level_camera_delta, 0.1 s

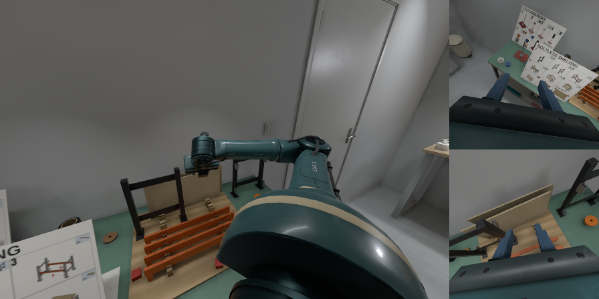R -94 302 510, -18 71 68, 97 0 26, 44. L -487 126 -196, -58 64 50, 66 0 75, 60. Base. Head -61 23. Camera 580, 0 38 92, 100 0 0

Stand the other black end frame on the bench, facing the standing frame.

R452515475500484500500 L500500500 B500500500 E500500
